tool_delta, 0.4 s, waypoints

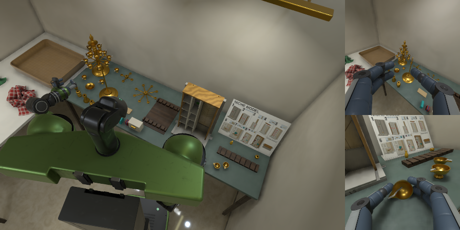R 306 1450 610, 78 24 58, 59 4 -81, 33, tips 0 -27 146, 12 19 147, -12 26 147. L -513 901 797, -12 35 93, 99 0 13, 34, tips 0 26 145, 12 -25 147, -12 -25 146. Base. Camera 2276, 5 83 56, 100 -6 0

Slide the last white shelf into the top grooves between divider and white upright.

R500500500500500500482t500508498i500496498m500494499 L500500500500500500499t500500500i500500500m500500500 B500500500
